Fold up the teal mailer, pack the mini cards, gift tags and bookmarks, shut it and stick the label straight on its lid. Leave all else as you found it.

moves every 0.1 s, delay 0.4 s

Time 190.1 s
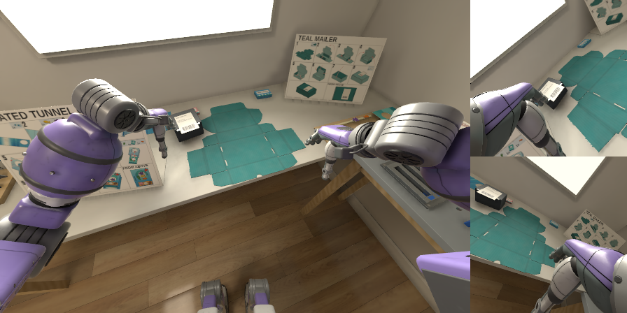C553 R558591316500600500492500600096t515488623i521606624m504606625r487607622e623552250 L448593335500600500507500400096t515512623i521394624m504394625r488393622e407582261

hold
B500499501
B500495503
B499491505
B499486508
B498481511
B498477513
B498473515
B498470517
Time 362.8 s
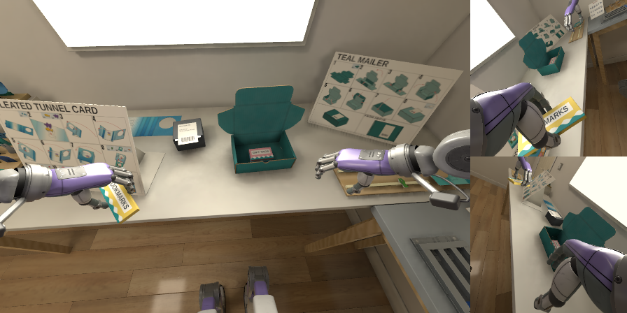C553 R570600302500600500419500559068t515505625i521588625m504588625r488589622e628527231 L424600291500600500428500430045t515485625i521425626m504424626r488424621e376523214

B501473505
B501475505
B501476505
B500478504
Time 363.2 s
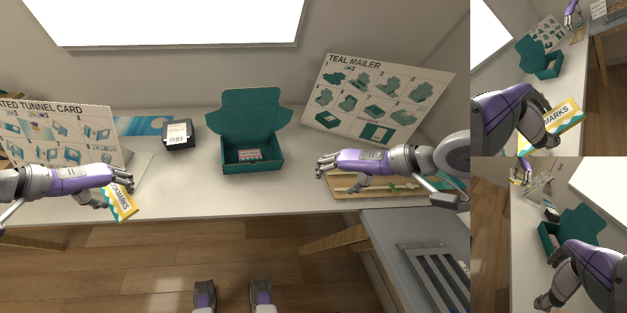C553 R570600302500600500419500559068t515505625i521588625m504588625r488589622e628527231 L424600291500600500428500430045t515485625i521425626m504424626r488424621e376523214

B500480503
L500500500 B500482503
Lt501485498 B501484503
B501485503
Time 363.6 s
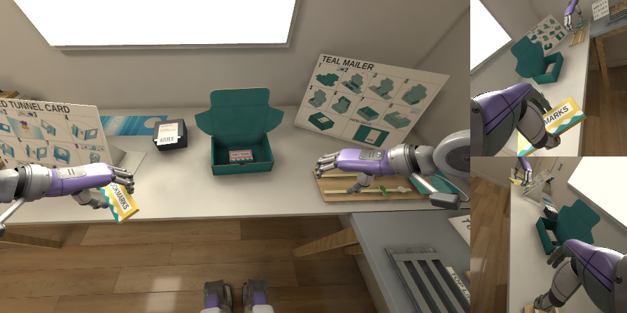C553 R570600302500600500419500559068t515505625i521588625m504588625r488589622e628527231 L424600291500600500428500430045t515485625i521425626m504424626r488424621e376523214

B500487502
B500489502
B500491502
B500493502
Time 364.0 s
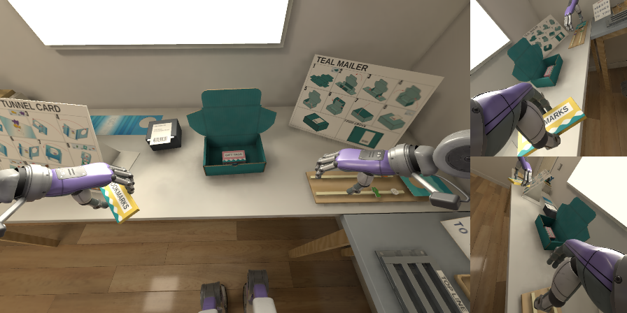C553 R570600302500600500419500559068t515505625i521588625m504588625r488589622e628527231 L424600291500600500428500430045t515485625i521425626m504424626r488424621e376524214

B500495501
B500497500
hold
hold
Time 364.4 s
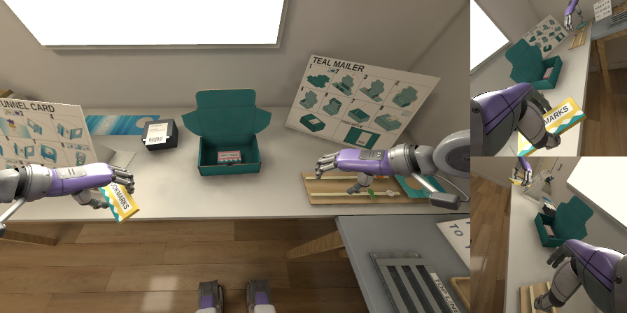C553 R570600302500600500419500559068t515505625i521588625m504588625r488589622e628527231 L424600291500600500428500430045t515485625i521425626m504424626r488424621e376524214

L501500501
L507500505500498500500
L515500510500495500500
L527500518500491500500
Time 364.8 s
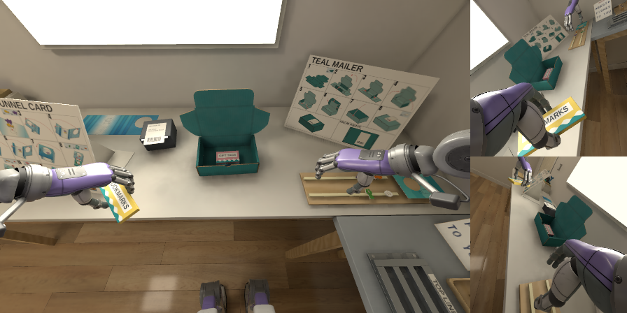C553 R570600302500600500419500559068t515505625i521588625m504588625r488589622e628527231 L424600291500600500428500430045t515485625i521425626m504424626r488424621e376524214

L536500526500487500500
L542499531500485500500
L543498532500484500500
L545498532501484500500
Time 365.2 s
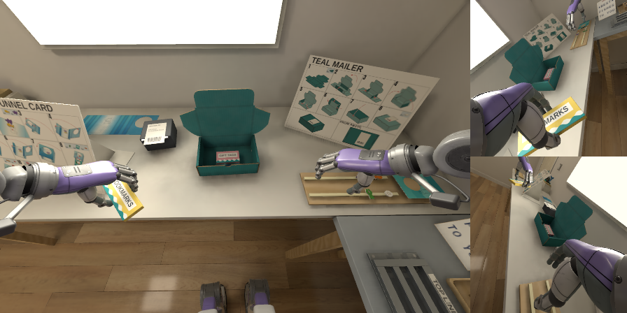C553 R570600302500600500419500559068t515505625i521588625m504588625r488589622e628527231 L427600293500600500431500428045t515485625i521425626m504424626r488424621e376525217

L544499531501484500500
L544499532501484500500e527535559
L543499531500485500500
L544499531500485500500
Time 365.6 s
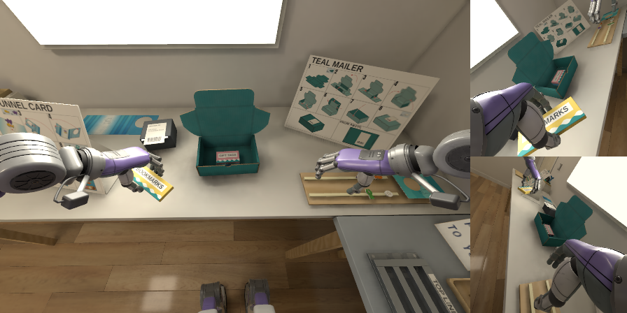C553 R570600302500600500419500559068t515505625i521588625m504588625r488589622e628527231 L444600305500600499446499416045t515485625i521425626m504424626r488424621e377539234

L544500530501485500500
L544500530501485500500
L545500531500485500500
L544500531500485500500e555508539
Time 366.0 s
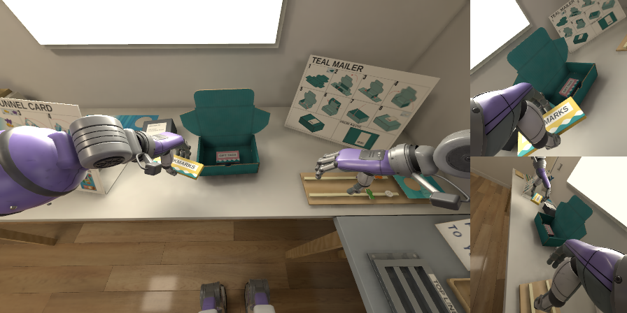C553 R570600302500600500419500559068t515505625i521588625m504588625r488589622e628527231 L462600318500600499467499406045t515485625i521425626m504424626r488424621e387554259

L541503529501486500500e552505532
L533511523501488500500e543506520
L524520516500492500500
L512523509500496500500
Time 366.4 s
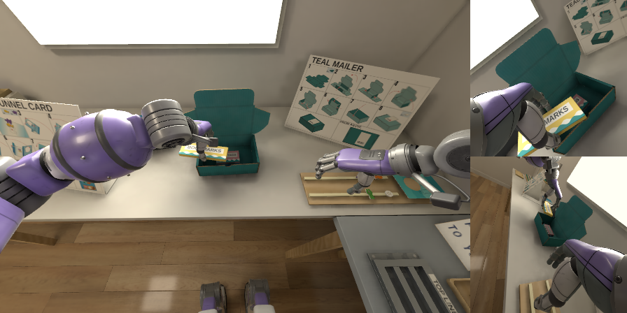C553 R570600302500600500419500559068t515505625i521588625m504588625r488589622e628527231 L480599331500600499489500401045t515485625i521425626m504424626r488424621e408563279

L504522503
L500512500501500500500
Lt502485497
hold
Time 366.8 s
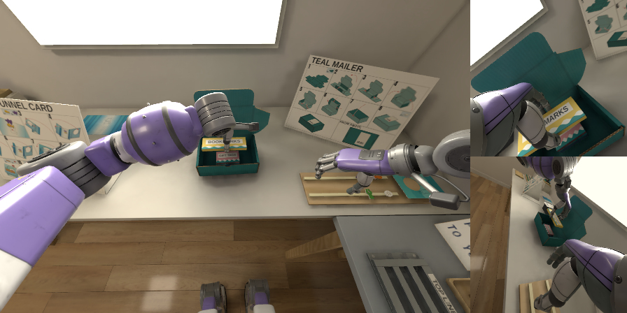C553 R570600302500600500419500559068t515505625i521588625m504588625r488589622e628527231 L494604342500600500506500400045t515485625i521425626m504424626r488424621e426566289

L500500500
L500502500
L500509501
L500518502
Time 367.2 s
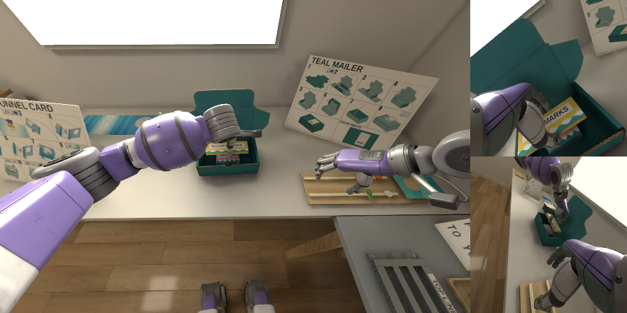C553 R570600302500600500419500559068t515505625i521588625m504588625r488589622e628527231 L496610343500600500507500400045t515485625i521424626m504424626r488424621e428569288

L501523502
L500525501
L500520501t499486498
L500513500e500502499
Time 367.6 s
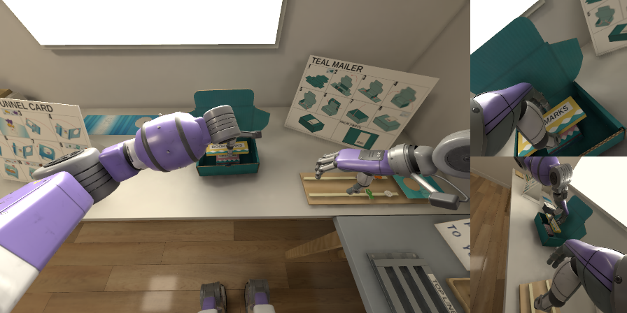C553 R570600302500600500419500559068t515505625i521588625m504588625r488589622e628527231 L495611343500600500507500400045t516484624i521424626m504424626r488424621e428570287

hold
hold
L500500500
hold
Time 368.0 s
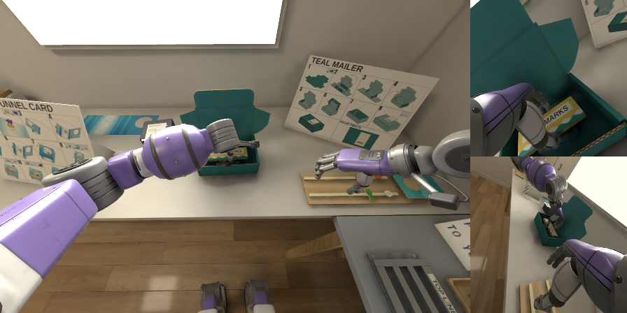C553 R570600302500600500419500559068t515505625i521588625m504588625r488589622e628527231 L496621343500600500507500400045t516484624i521424626m504424626r488424621e429574285

hold
L500502500
L500503500
L500504500
L500505500
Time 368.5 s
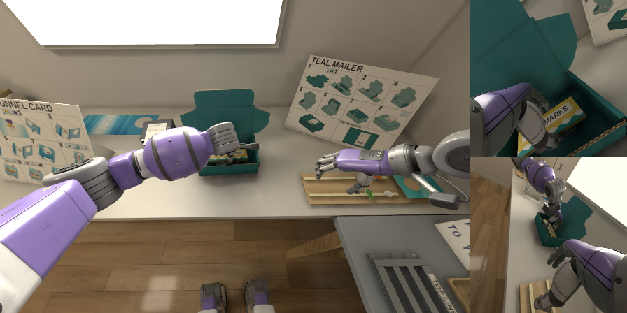C553 R570600302500600500419500559068t515505625i521588625m504588625r488589622e628527231 L496622343500600500507500400045t515485624i521424626m504424626r488424621e429573285

L500500500
hold
L500500500
hold
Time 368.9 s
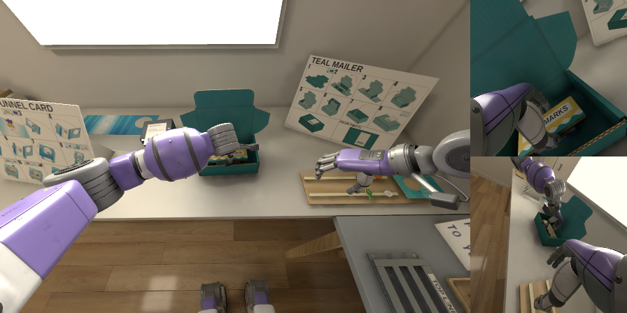C553 R570600302500600500419500559068t515505625i521588625m504588625r488589622e628527231 L496623344500600500507500400045t515485624i521424626m504424625r488424621e429574285

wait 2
Lt500491499i500505499m500502499r500501500
Lt500499500i500501500m500501500r500501500
Lt500501500i500499500m500499500r500499500
Lt500501500i500498500m500498500r500498500
Lt500502500i500498500m500498500r500497500
Lt500502500i500497500m500497500r500497500
Lt500505500i500494500m500494500r500494500
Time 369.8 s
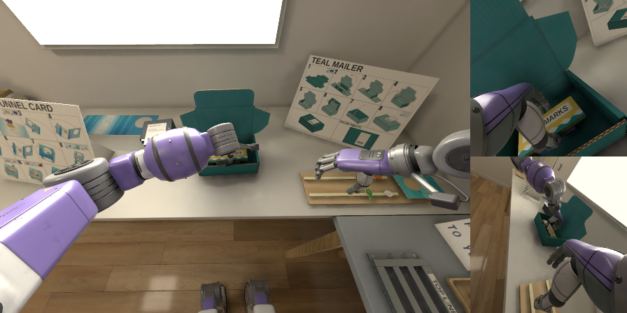C553 R570600302500600500419500559068t515505625i521588625m504588625r488589622e628527231 L496623343500600500507500400047t515486624i521424626m504424625r488424622e429574285

Lt500503500
Lt500501500
hold
L500499500
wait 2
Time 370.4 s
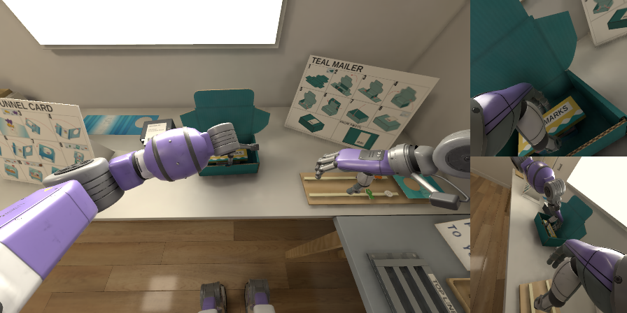C553 R570600302500600500419500559068t515505625i521588625m504588625r488589622e628527231 L496623343500600500507500400058t515490624i521417626m504417625r488417622e429574285

hold
R497500506499502502500t500504500i500495500m500496500r500496500 L500499500t500504500i500496500m500496500r500495500
R494500513498505503500t500510500i500489500m500490500r500490500 L500497500t500506500i500494500m500494500r500494500
R490501522496509506500t500503500i500498500m500499500r500493500 L500494500
R487502529495512508500t500507500i500496500m500498500r500494500 L500492501
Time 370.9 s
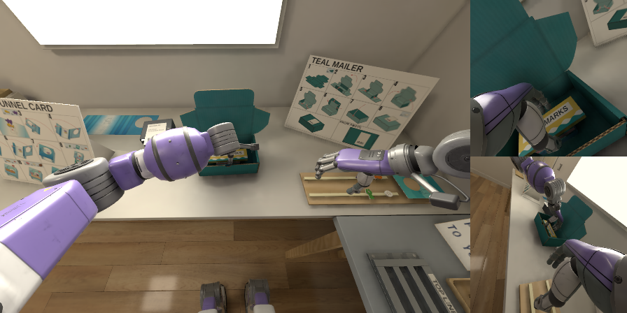C553 R570600302500600500419500559068t515505625i521588625m504588625r488589622e628527231 L496623343500600500507500400058t515490624i521416626m504416625r488416622e429574285

R485502534494514509500t500502500i500497500m500496500 L500492501r500499500
R484501536494515510500t500504500i500495500m500495500r500497500 L500491500
R484501535495514510500t500503500m500495500 L500491500
R484501535495514510500t500505500i500498500m500499500 L500490500
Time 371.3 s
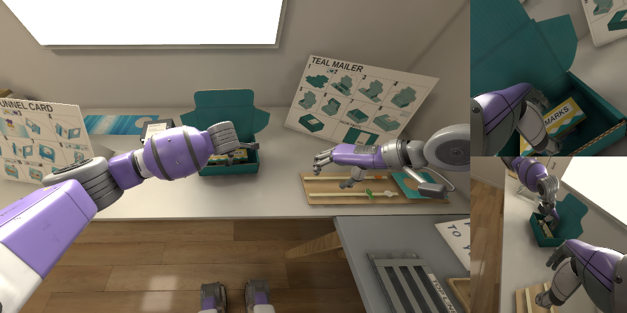C553 R567600307495600497424499565055t515511625i521581625m504582625r488581622e628529236 L496621343500600500507500400068t515495624i521411626m504411625r488411622e429573285

R483502536494515510500t500501500m500498500 L501491500
R484502536494515509500t500503500i500498500 L500491500
R484502534494514509500t499500500i500499500m500499500 L500491500
R484502534495514509500i500501500e488508526 L500491500
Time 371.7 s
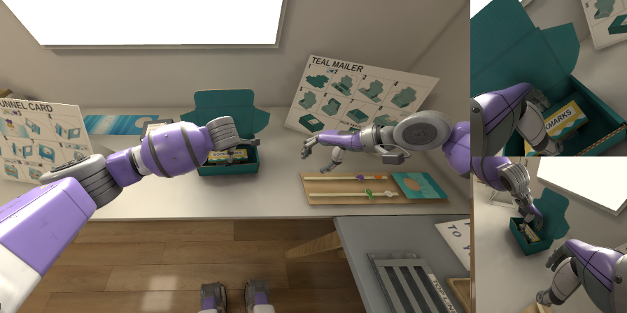C553 R560601321480598490439495579049t515515625i521578625m504579625r488578622e626535249 L496618343500600500507500400070t515496624i521411626m504411625r488410622e428572286

R484502534495514509500t500499500i500501500e487507526 L500491499
R485501535495514509500e486508525 L499491497
R487502532496511507500e486509523 L493492488499499500500
R490501531498508505500e485507522 L488491478
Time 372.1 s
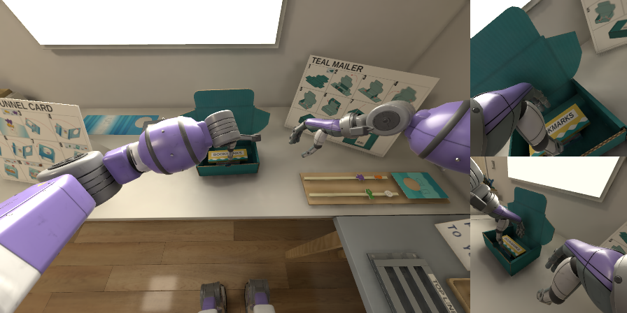C553 R552601336464592487458496591044t515518625i521576625m504577625r488578622e622540261 L496614343500600500507500400070t515496624i521411626m504411625r488410622e428571287

R492501528499504503500 L481492469499498500500
R494500525 L475493469e472498486
R497501518 L467498482499498500500e469496485
R499499511 L462501501499497500500e470493485
